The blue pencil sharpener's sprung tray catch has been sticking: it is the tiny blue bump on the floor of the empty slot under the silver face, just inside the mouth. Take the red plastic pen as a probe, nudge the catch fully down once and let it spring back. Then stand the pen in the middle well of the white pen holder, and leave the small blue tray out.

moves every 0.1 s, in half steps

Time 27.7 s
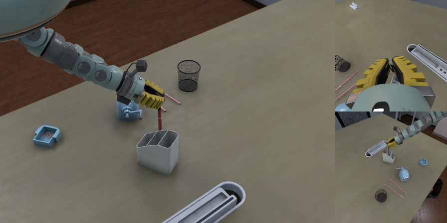C544 R494679443585552503505497400005e416626442

R502586486
R499592490
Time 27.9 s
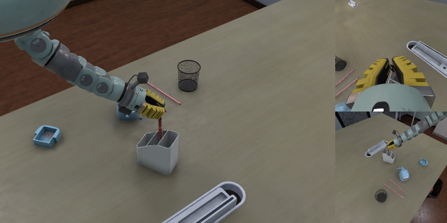C544 R495688442585553503505498400005e418632441

R495590495
R495584497
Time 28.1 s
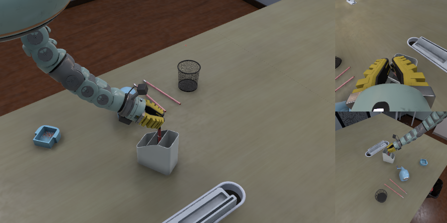C544 R494698441585553503505498400005e421638442

R496566499
R498548498500502502510
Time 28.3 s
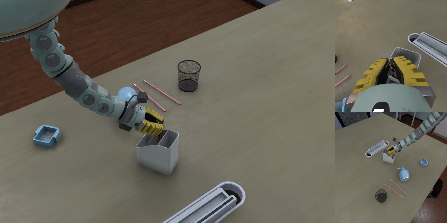C544 R494703441585553504505498400005e424642443

R499532496498502502508
R501526496
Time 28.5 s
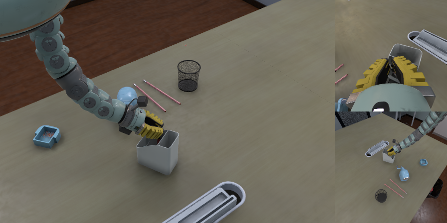C544 R494707441584554503505498400005e427644445

R501516496500500500500
R500506500
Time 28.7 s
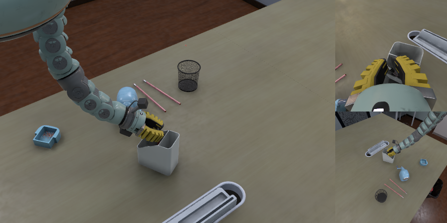C544 R494708441585553503505498400017e428645445

hold
hold
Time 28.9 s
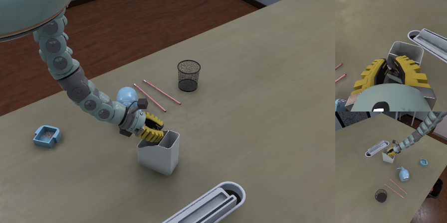C544 R494709441585553503505498400016e428645445

hold
hold
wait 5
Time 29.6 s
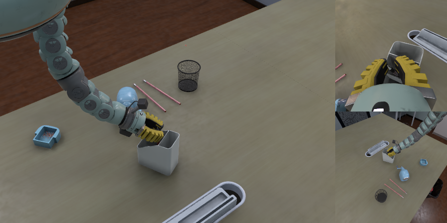C544 R494709441584553503505498400016e428645445

R494486501
R488472502500500500532
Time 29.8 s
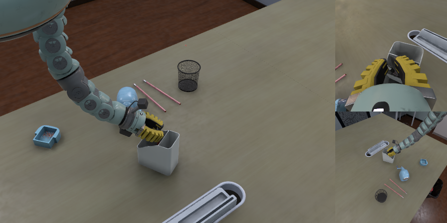C544 R494708441584553503505498400016e428645445

R480456501
R480446501
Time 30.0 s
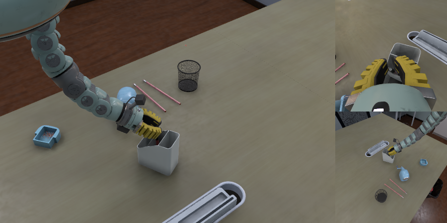C544 R492704441584554503504498400016e423642444

R472434502
R470428504
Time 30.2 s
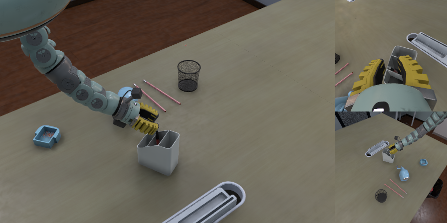C544 R490699441584554503505498400029e418638443

R473440506
R485458506
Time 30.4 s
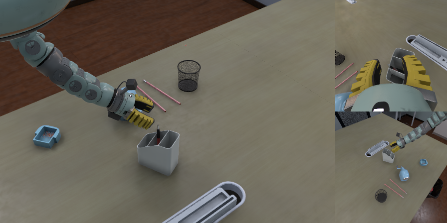C544 R486691442584554503505498400049e413632442

R492480501
hold
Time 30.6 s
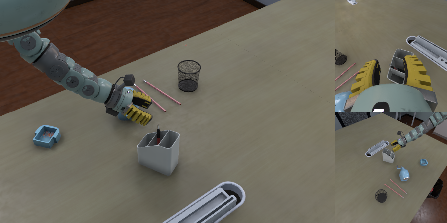C544 R485688442584554503505498400050e412630443

hold
hold
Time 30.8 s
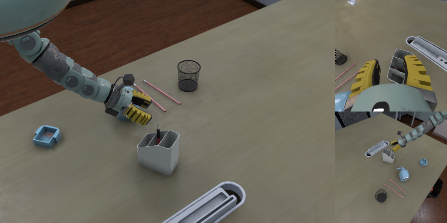C544 R485688442584553503504498400050e412630443

R500500500
hold
Re499500508
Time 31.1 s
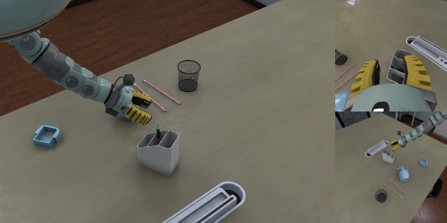C544 R485688442585553503505498400050e412631443

Re500504512
Re498502514
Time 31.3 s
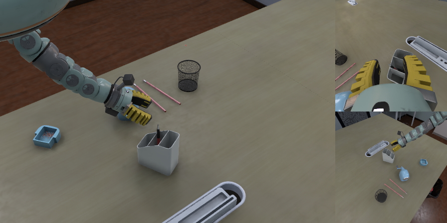C544 R485688442585553502504498400050e411631444

R500500500500498502500e500504514
Re500502514
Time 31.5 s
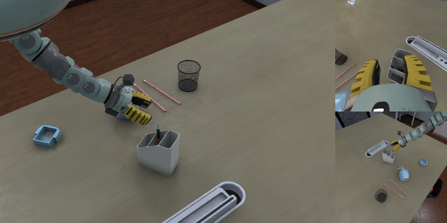C544 R485688442584553503505498400050e411631445

hold
R500502502e500506516
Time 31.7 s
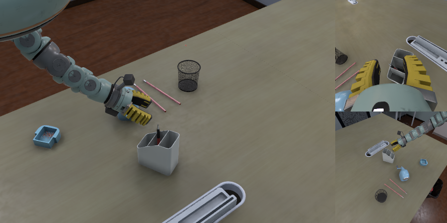C544 R485688441584554503505498400050e411631446

Re499506520
Re499504522
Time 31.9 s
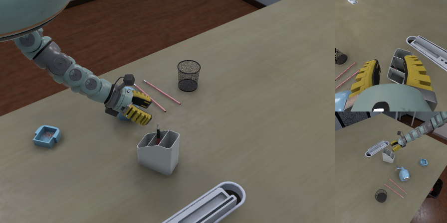C544 R485688442584554503505498400050e411632448

Re501504520
Re501506524
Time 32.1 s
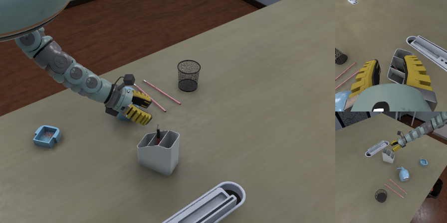C544 R485688442584554503505498400050e411632450

Re503508524
R500500500e504506526
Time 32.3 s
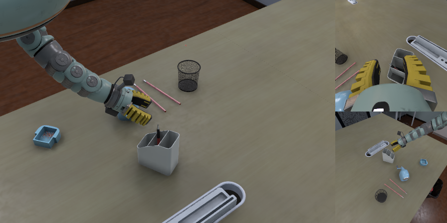C544 R485688441584554503505497400050e412633453

Re506508527
R500500500e508510529
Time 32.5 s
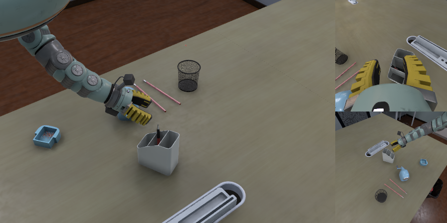C544 R485688442584553503505498400050e412634456

Re511510531
R493502509502500502460
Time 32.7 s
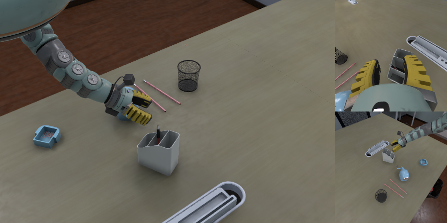C544 R485688442585553503505497400050e413635459

R485506518501500506500e495498523
R471510537499498510500
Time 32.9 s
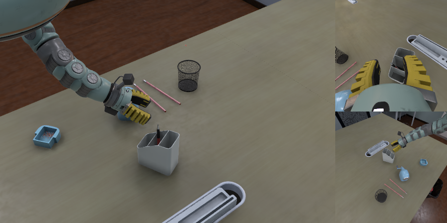C544 R484688443584555503505498400050e413635461

R459514552500500516500
R448518570501498520500
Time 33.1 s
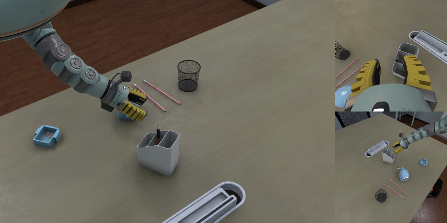C544 R481689446582558503505498400047e410633463

R441520579500498524500e461476540
R433522583498500527500e465478564
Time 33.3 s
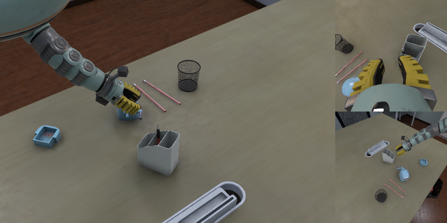C544 R474692456575566504506499400028e406630467

R434522585498500525500e477482588
R435522582500498524500
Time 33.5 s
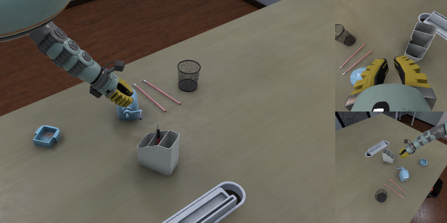C544 R467694464570572503506498400012e403628475

R436524584500498526500
R437528580500498524500
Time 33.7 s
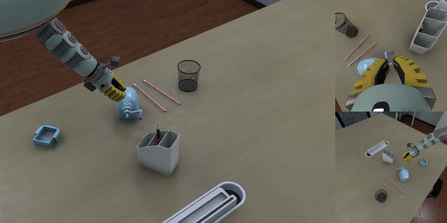C544 R461696472563578503506499400011e403626485

R437534578500498524500
R443540567499498522500
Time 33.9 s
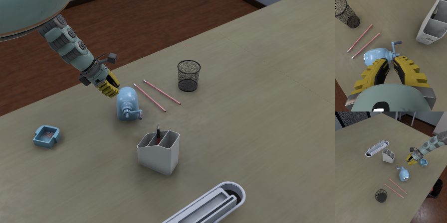C544 R455700480556582503507499400011e403625494

R446548562499500520500
R451558554500498516500
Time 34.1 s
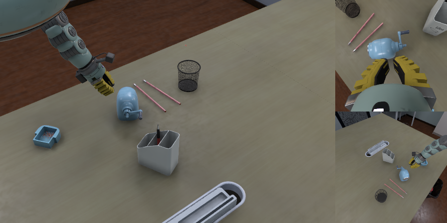C544 R449704487550586503507499400011e405625500

R460564542500498514500
R472566530500498512500
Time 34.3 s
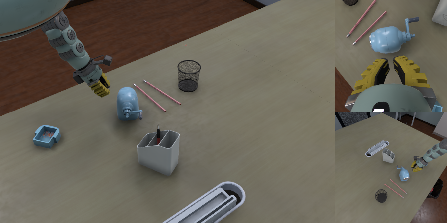C544 R445711491546589503508500400011e406627502

R483564521499500508500
R492560517
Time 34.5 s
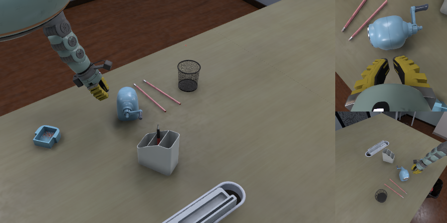C544 R444717494544590503508500400011e407631500

R499558508501500504500
R503552504
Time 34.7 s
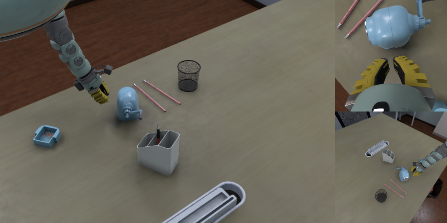C544 R443723495543590504508500400011e411635499

R504544497
R502528500
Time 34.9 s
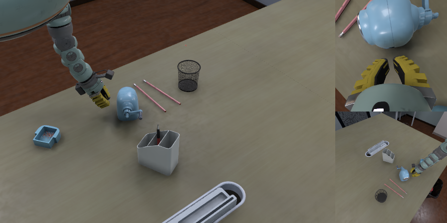C544 R444727495543590503507500400011e416639498

R502514498
hold
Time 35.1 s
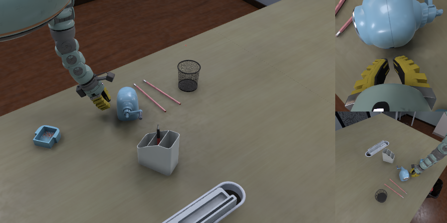C544 R444729495542591504508500400011e418640497

hold
hold
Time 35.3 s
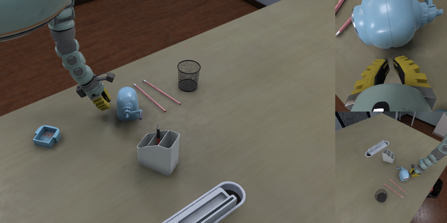C544 R444729495542591504508500400011e418641497

R508502501498500500500
R516504502
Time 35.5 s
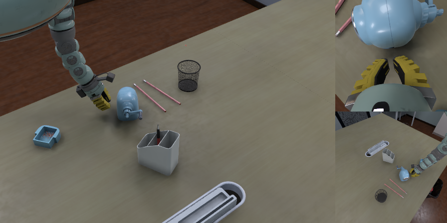C544 R444729495542591504508500400011e418641497

R525506502
R523508503502502500500
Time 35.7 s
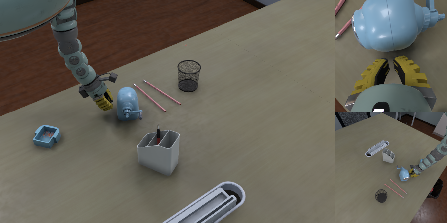C544 R447730495542591503508500400011e420641498

R521506503504508499500
R519504503504512501500
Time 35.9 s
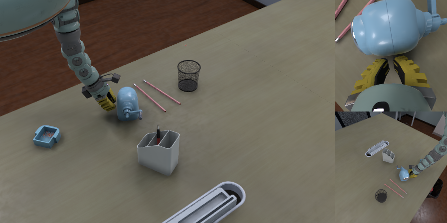C544 R449731495543590503506501400011e421642497

R519500505506518501500
R521500507508520501500
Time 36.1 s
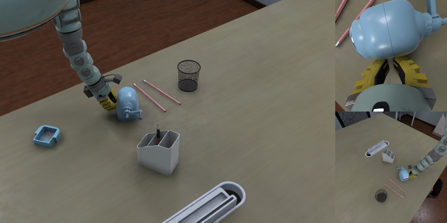C544 R450731496542591503501503400011e422642498

R525500504510522499500
R523500505508522501500
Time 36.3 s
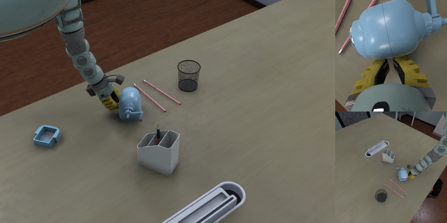C544 R453731497542591503493506400012e424642498

R521500503508522501500
R523500503508524501500
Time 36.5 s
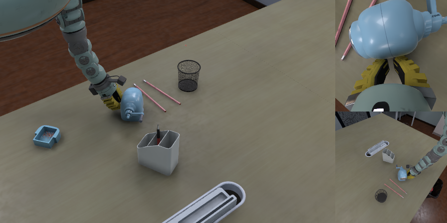C544 R455731497542591502485509402012e425642499

R520500499508522501500
R522500501508522501500
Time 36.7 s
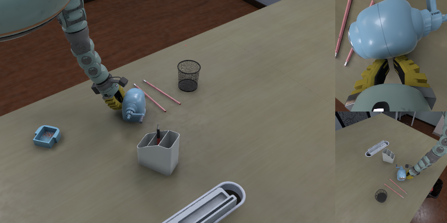C544 R457731497542591501479511403012e426643499

R524500500508522499500
R524498500510522499500
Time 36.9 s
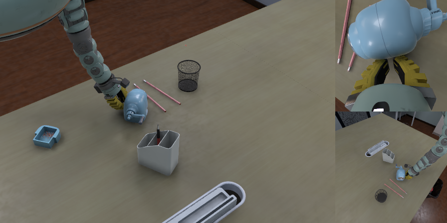C544 R459731498542591501470515406012e428643499

R522498497508522499500
R520500495508520501500
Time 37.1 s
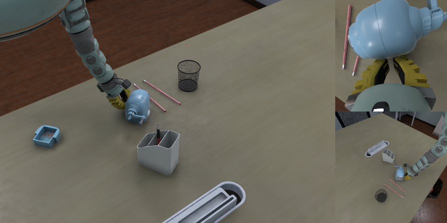C544 R461730498542591501463518409012e428643499

R520500497506518501500
R514500496506514499500
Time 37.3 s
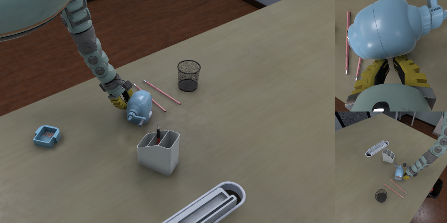C544 R463730497542591500457520412012e430643498

R508500499
hold
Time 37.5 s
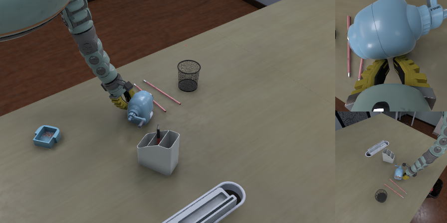C544 R464730497543590500455521414012e430643498

hold
hold
